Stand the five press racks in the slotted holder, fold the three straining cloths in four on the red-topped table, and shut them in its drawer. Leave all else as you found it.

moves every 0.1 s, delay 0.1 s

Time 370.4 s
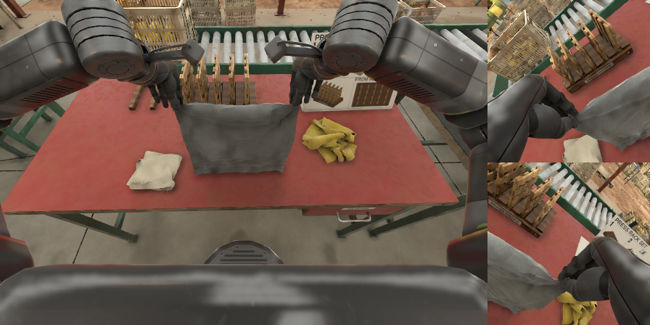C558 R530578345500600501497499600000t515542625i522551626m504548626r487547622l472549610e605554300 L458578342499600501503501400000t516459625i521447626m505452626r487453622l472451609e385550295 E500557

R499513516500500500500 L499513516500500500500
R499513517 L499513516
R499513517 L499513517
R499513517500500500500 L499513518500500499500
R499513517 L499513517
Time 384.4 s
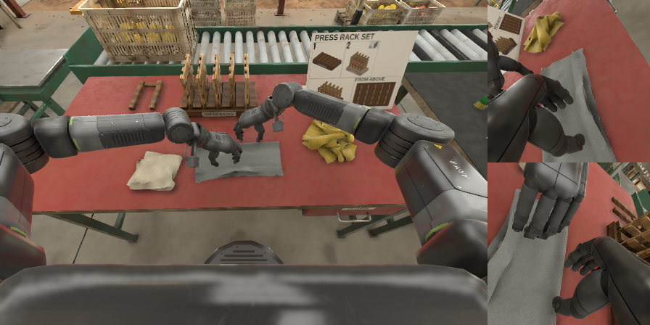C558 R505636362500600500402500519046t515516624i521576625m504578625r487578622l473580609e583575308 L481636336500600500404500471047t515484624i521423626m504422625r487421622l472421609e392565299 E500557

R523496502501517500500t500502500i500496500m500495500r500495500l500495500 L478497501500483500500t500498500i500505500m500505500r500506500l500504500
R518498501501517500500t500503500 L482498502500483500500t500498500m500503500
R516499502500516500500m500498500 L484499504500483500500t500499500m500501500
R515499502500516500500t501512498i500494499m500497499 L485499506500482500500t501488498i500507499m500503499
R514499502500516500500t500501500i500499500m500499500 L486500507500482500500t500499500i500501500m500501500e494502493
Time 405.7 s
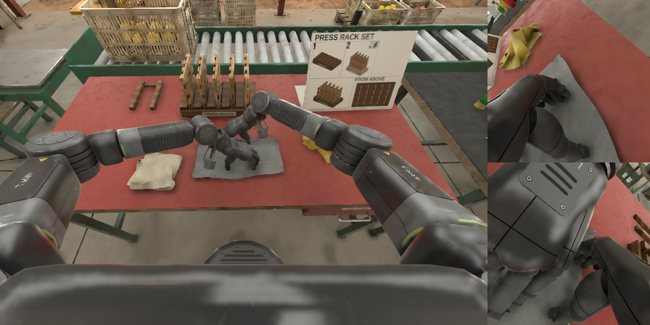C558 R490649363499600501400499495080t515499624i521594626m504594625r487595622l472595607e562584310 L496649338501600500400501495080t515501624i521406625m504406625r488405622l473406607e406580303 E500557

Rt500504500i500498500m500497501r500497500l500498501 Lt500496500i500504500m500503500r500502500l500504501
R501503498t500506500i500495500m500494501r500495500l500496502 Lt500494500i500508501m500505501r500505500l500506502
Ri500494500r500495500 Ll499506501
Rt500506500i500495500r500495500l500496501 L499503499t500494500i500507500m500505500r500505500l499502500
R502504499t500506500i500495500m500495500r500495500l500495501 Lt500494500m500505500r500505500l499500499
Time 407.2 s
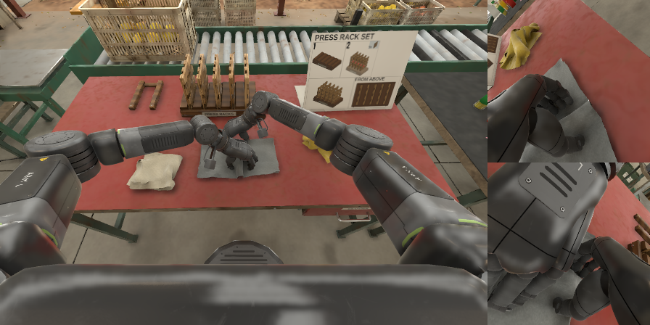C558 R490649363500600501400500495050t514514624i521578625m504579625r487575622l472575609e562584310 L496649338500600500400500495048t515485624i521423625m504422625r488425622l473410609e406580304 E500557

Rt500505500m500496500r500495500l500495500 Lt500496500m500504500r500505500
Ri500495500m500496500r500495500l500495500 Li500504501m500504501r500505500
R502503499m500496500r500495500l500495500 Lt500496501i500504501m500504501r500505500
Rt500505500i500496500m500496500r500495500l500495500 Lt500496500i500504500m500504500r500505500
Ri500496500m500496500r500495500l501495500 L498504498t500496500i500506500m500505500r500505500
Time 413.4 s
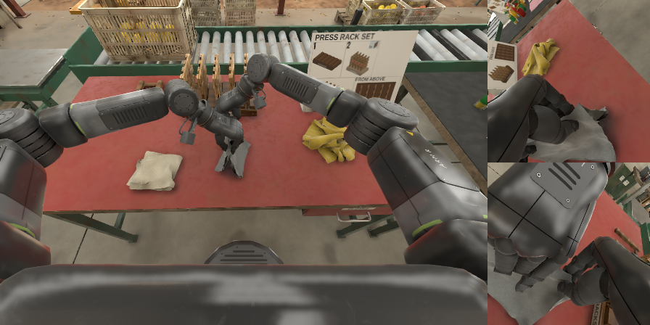C558 R485619362500600500400500495001t516537625i522553626m505552626r487547622l472549609e566570314 L488619337500600500400500495000t514463624i521450626m502450625r488453621l472415610e396565302 E500557

R483478498 L482478498
R480479498 L479480498
R477480498 L476481498
R475483498 L474483498
R475487497 L473487497
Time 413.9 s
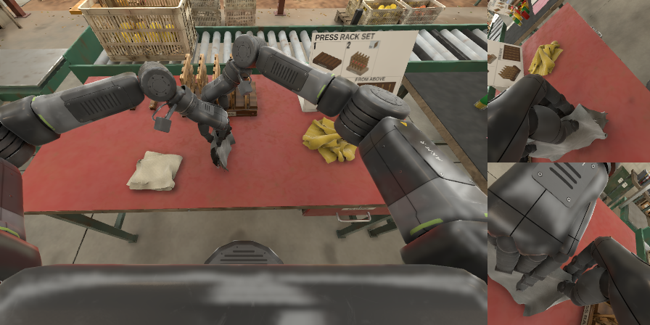C558 R476608362500600500400500495001t516537625i522553626m505552626r487547622l472549609e558564316 L477609337500600500400500495000t514463624i521450626m502450625r488453621l472414610e388560297 E500557

R475491497 L473491497
R475496497e476494499 L473496497
R474498498e474490499 L474498497
R474500498501500501500e475488499 L473500497
R474500498e473489498 L473501497
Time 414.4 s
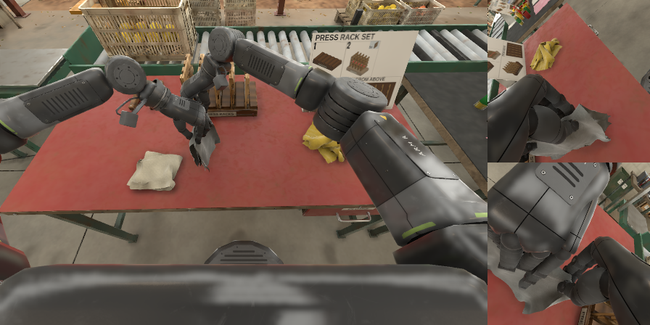C558 R462605361501600500400501495001t516537625i522553626m505552626r487547622l472549609e546560317 L463605336500600500400500495000t514463624i521450626m502450625r488453622l472414610e380559288 E500557

R478500498e475492497 L477501498
R484500498e480494497 L484501498
L492500499
R499499499
hold
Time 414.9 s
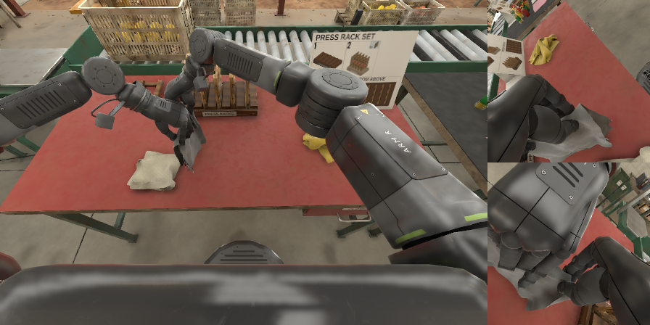C558 R452606361500600501400500495001t516537625i522553626m505552626r487547622l472549609e537556316 L453606335500600500400500495000t514463624i521450626m502450625r488453622l472414610e376558282 E500557

hold
hold
hold
hold
hold
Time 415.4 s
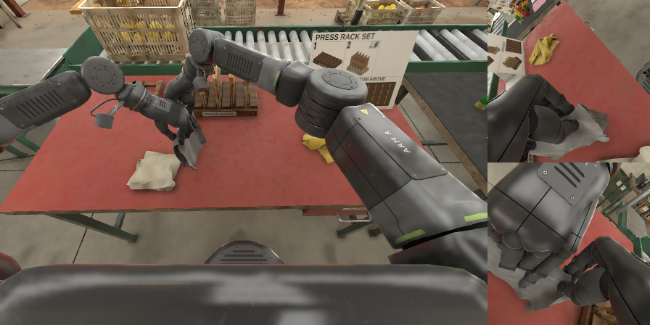C558 R452606360500600501400500495001t516537625i522553626m505552626r487547622l472549609e536556316 L453606335500600500400500495000t514463624i521450626m502450625r488453622l472414610e375558282 E500557

hold
hold
hold
hold
hold
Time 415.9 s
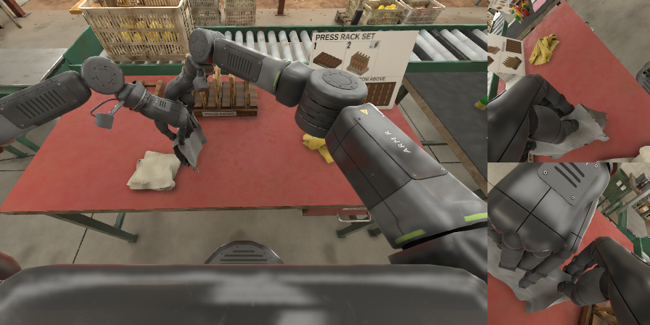C558 R452606360500600501400500495001t516537625i522553626m505552626r487547622l472549609e536556316 L453606335500600500400500495000t514463624i521450626m502450625r488453622l472414610e375558282 E500557

hold
hold
hold
hold
hold
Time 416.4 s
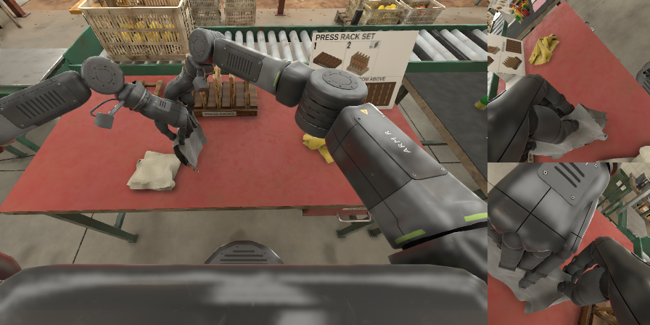C558 R452606360500600501400500495001t516537625i522553626m505552626r487547622l472549609e536556316 L453606335500600500400500495000t514463624i521450626m502450625r488453622l472414610e375558282 E500557

hold
hold
hold
hold
hold
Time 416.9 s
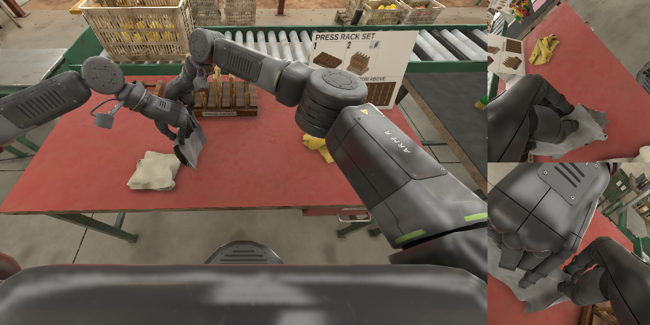C558 R452606360500600501400500495001t516537625i522553626m505552626r487547622l472549609e536556316 L453606335500600500400500495000t514463624i521450626m502450625r488453622l472414610e375558282 E500557

hold
hold
hold
hold
hold
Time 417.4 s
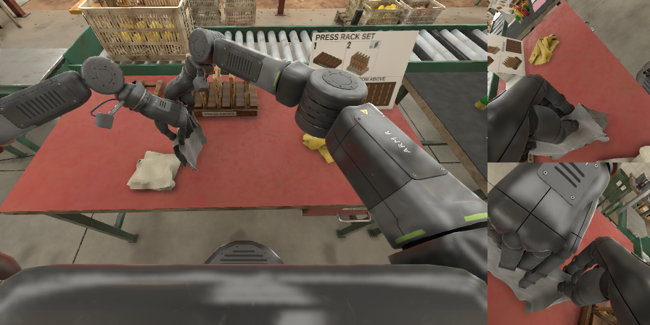C558 R452606360500600501400500495001t516537625i522553626m505552626r487547622l472549609e536556316 L453606335500600500400500495000t514463624i521450626m502450625r488453622l472414610e375558282 E500557

hold
hold
hold
hold
R507499497 L507499497
R514499496 L514499495e503497505
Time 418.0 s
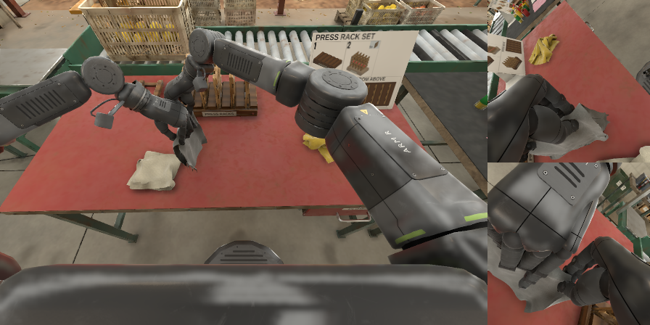C558 R452606360500600501400500495001t516537625i522553626m505552626r487547622l472549609e536556316 L453606335500600500400500495000t514463624i521450626m502450625r488453622l472414610e375558282 E500557

R523500494 L523499493
R529500493 L529499493
R532500491 L532500491
R532499491 L531500491
R531500491499500500500 L530500491
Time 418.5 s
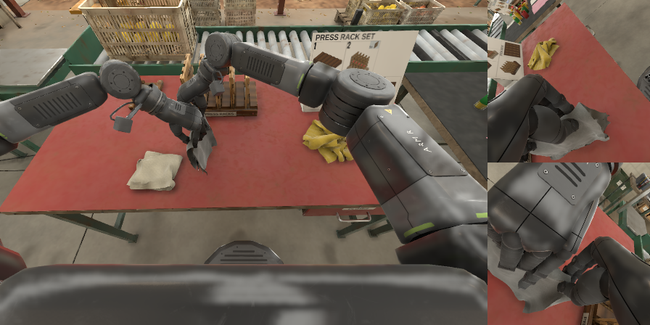C558 R463606358500600501400500495001t516537625i522553626m505552626r487547622l472549609e551558317 L464606333500600500400500495000t514463624i521450626m502450625r488453622l472414610e379558287 E500557

R531500491e531498499 L531500491
R531500491e532497497 L531500491
R532499492e531500496 L532499491
R531500491e529503495 L531500492
R531500492 L531500492
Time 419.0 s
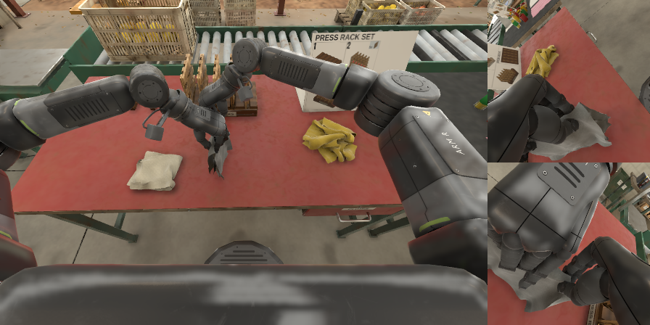C558 R478607354500600500400500495001t516537625i522553626m505552626r487547622l472549609e568558316 L479607329500600500400500495000t514463624i521450626m502450625r488453622l472414610e386559295 E500557

R531500491 L531500491
R531500491 L531500491
R530500491 L531500491e522499516
R531500492 L531500491e521499515
R530500492 L530500492e522501514
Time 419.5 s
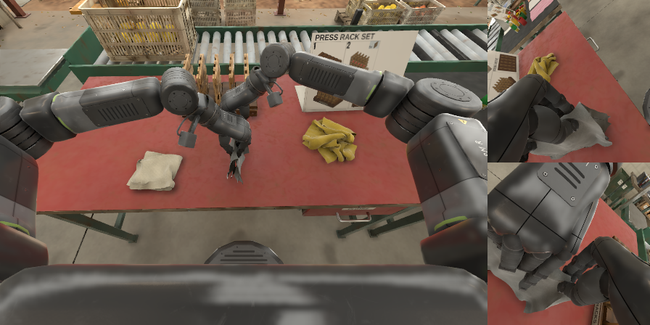C558 R494607350499600500400499495001t516537625i522553626m505552626r487547622l472549609e583559312 L495607325500600500400500495000t514463624i521450626m502450625r488453622l472414610e397560304 E500557

R530501492 L530500492e524501514
R524500493 L524499493
R518500494 L518499494
R508499496 L509499497
R502499498
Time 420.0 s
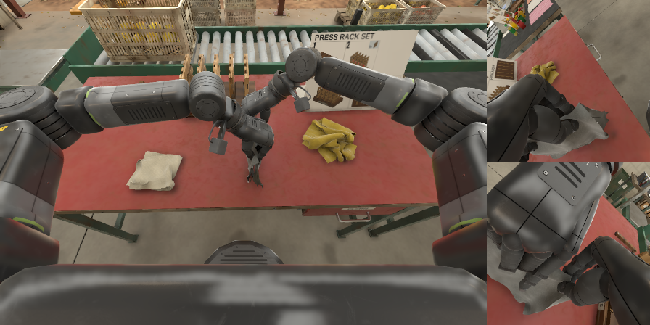C558 R506608346499600500400499495001t516537625i522553626m505552626r487547622l472549609e594560306 L508608322500600500400500495000t514463624i521450626m502450625r488453622l472414610e407560310 E500557

R499499500500500499500
R499499500 L498499499500500499500
hold
hold
hold
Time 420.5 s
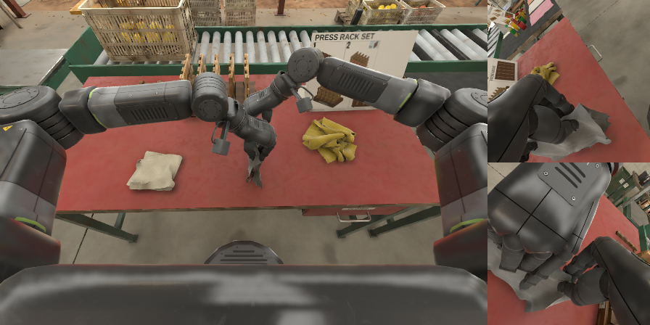C558 R507608346500600500400500495001t516537625i522553626m505552626r487547622l472549609e595560306 L508608321500600500400500495000t514463624i521450626m502450625r488453621l472414610e407560310 E500557

hold
hold
L499499499
hold
hold
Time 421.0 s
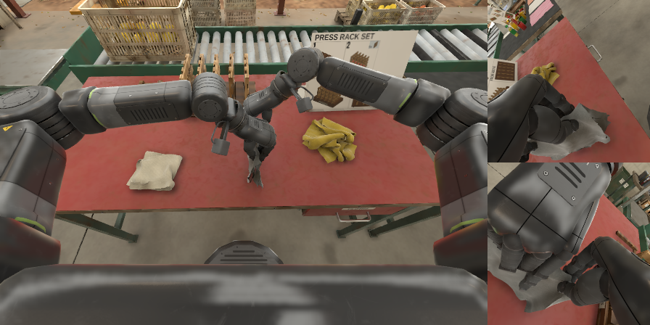C558 R507608346500600500400500495001t516537625i522553626m505552626r487547622l472549609e594560306 L508608321500600500400500495000t514463624i521450626m502450625r488453621l472414610e407560310 E500557

hold
hold
hold
hold
hold
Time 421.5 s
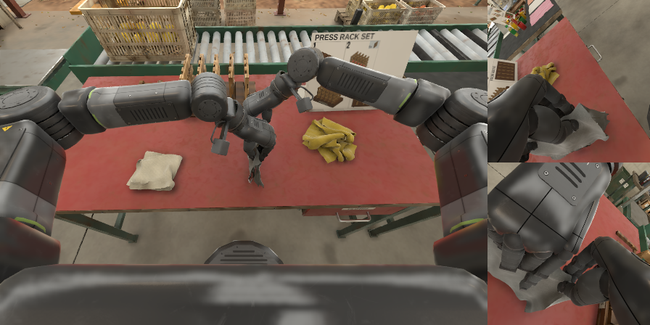C558 R507608346500600500400500495001t516537625i522553626m505552626r487547622l472549609e594560306 L508608321500600500400500495000t514463624i521450626m502450625r488453621l472414610e407560310 E500557

hold
hold
R496502499 L496502499
R492506499 L492506498
R485510498 L486511498
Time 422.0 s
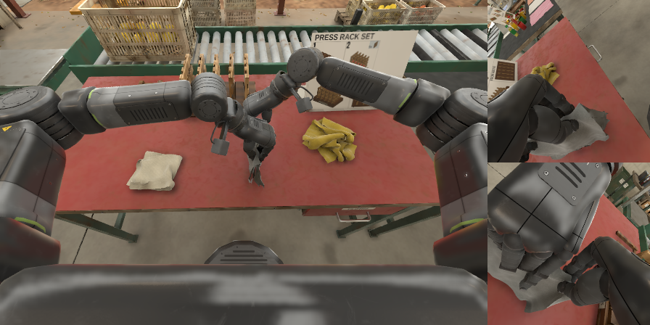C558 R507608346500600500400500495001t516537625i522553626m505552626r487547622l472549609e594560307 L508608321500600500400500495000t514463624i521450626m502450625r488453621l472414610e407561310 E500557

R481511498e486503507 L481513498501500500500
R478512498500501499500e483501508 L478513498501500499500
R477511498500501498500 L477511498500500498500
R477510498500500497500 L477510498500500497500
R477511498501500496500 L477511498500500497500
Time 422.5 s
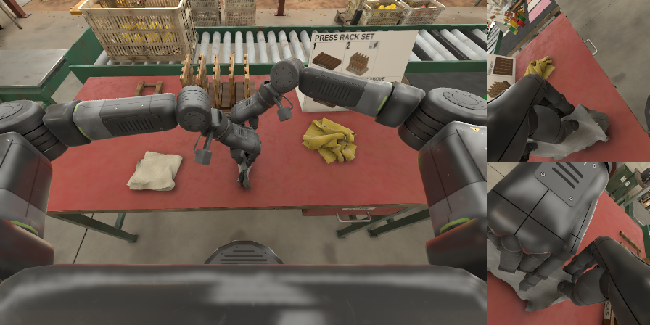C558 R498614346501600499400501496001t516537625i522553626m505552626r487547622l472549609e587562310 L499615321502600500400502495000t514463624i521450626m502450625r488453621l472414610e398564304 E500557

R477510498501500496500 L477511498500500496500
R478511498501500496500 L477511498500500495500
R478512498500500495500 L478512498501500495500
R479512498501500495500 L479513498501500495500
R479513498501500495500 L479514498500500495500
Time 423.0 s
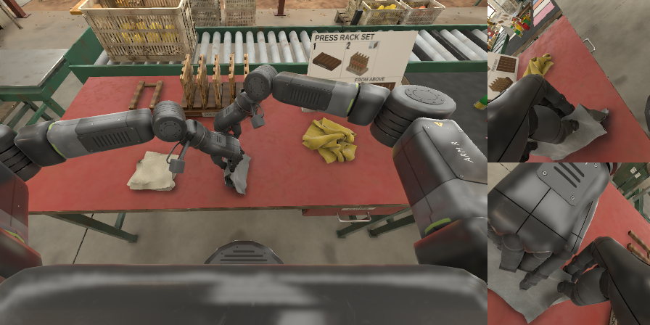C558 R486621345509600500401509496001t516537625i522553626m505552626r487547622l472549609e574563314 L487621321509600501401509495000t514463624i521450626m502450625r488453621l472414610e387568294 E500557

R480514498501500495500 L479514498500500495500
R480515498500500494500e470500504 L481515498500500495500
R481516498500500494500 L481516498500500494500
R482516498501500494500 L482516498500500493500
R483516498501500493500 L482517498501500493500
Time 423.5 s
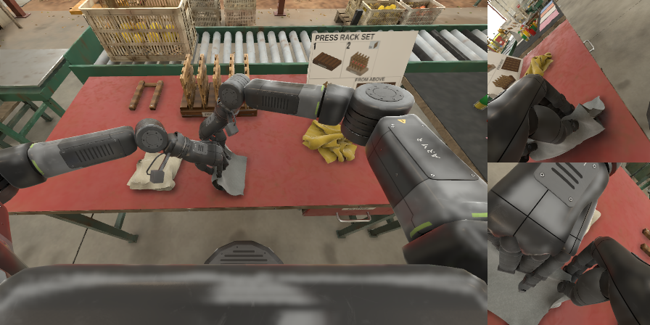C558 R476629345519598500402519496001t516537625i522553626m505552626r487547622l472549609e560564317 L477629320519598501402519495000t514463624i521449626m502450625r488453621l472414610e379572283 E500557

R482516498501500493500 L482518498501500494500e491506482
R482517498501500494500 L482517498501500494500
R481516498501500494500e466515493 L481516498500500493500
R481515498501500493500e461517491 L480515498500500492500
R480515498501500492500e458516487 L480515498501500492500
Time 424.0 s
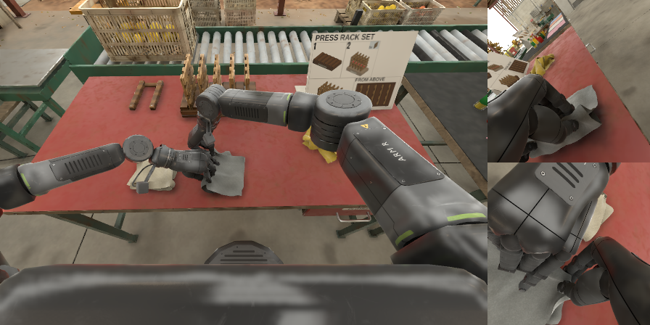C558 R467638345531595501405531496001t516537625i521553626m505552626r487547622l472549609e544568315 L468638320531595502405531495000t514463624i521449626m502450625r488453621l472414610e375576273 E500557

R480513498501500493500 L481514498501500493500
R484511498501500494500 L484511498501500494500
R488507499501499496500 L488508498500500496500
R495503499 L495504499500500498500
R499500499500500499500
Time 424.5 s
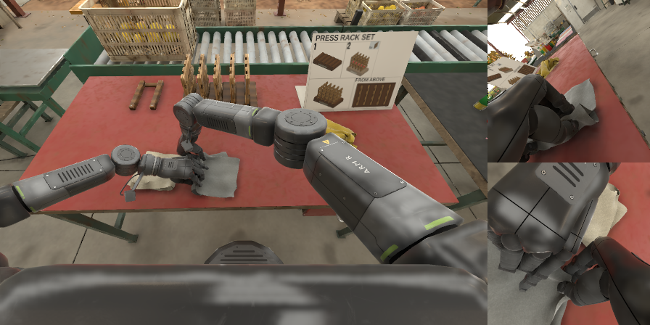C558 R458644344541591502409542496001t516537625i521552626m505552626r487547622l472549609e525572309 L459644319542591502409542495000t514463624i521449626m502450625r488453621l472414610e373580266 E500557

hold
R501499499 L501499499
hold
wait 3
L502499499
hold
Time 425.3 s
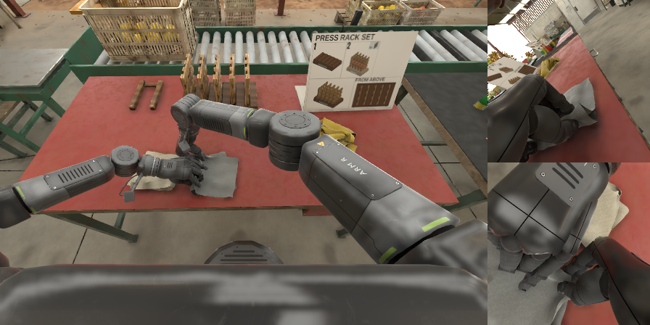C558 R458645344542591502410542496001t516537625i521552626m505552626r487547622l472549609e524572308 L459645319542591502410543495000t514462624i521449626m502450625r488453621l472414610e373580266 E500557

hold
hold
Rt505541477i497476488m500488493r500502500l500502500 Lt506460478i497524488m503510495r499498501l501499500
Rt501520490i499496497m499502497r499512501l498510501 Lt503481491i499503498m502498498r499489501l501504501
Rt499494499i500513500m500512499r500522501l499521501 Lt501507499i500484501m501484501r498476502l501509500
Rt499483500i499520499m501517500r499523500l500522500 Lt501517500i500480500m502482500r500477500l501510499
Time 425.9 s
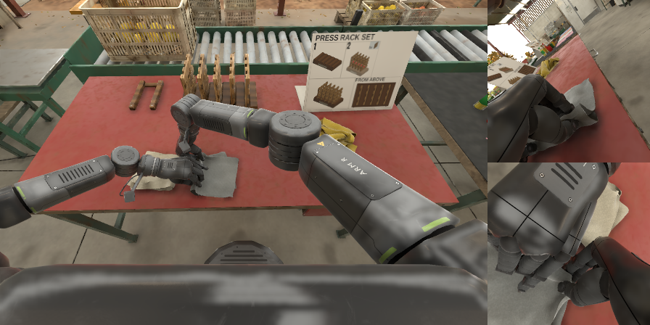C558 R458645344542591502410542496001t516538624i521555626m503555625r487554622l471555610e524572308 L459645319542591502410542495000t514461624i521447626m502447625r487447622l472415610e373580266 E500557

Rt499478501i499520498m501518500r501515499 Lt500523501i500479499m502482499r500488499l501509499
Rt499484501i500512499r501507499l501508499 Lt500516501i500487498m501489499r501495499l500501499
Rt500495500i500503500m500505500l501504499 Lt500505500i500495499m500495500r501496499l500500499
Li500501500
Rt500502500r500501500 Li500501501
